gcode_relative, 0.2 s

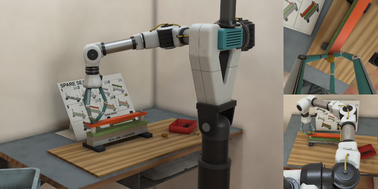R 598 29 149, 0 0 -100, -99 15 0, 24, tips 0 -18 198, 16 4 198, -13 15 199. Base. Camera -739 1330 674, 62 -76 -22, -77 -63 0

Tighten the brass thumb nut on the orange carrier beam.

G91 G1 X-0.6 Y-0.1 Z-0.8 A0.0 B0.1 C-21.6 S9.6
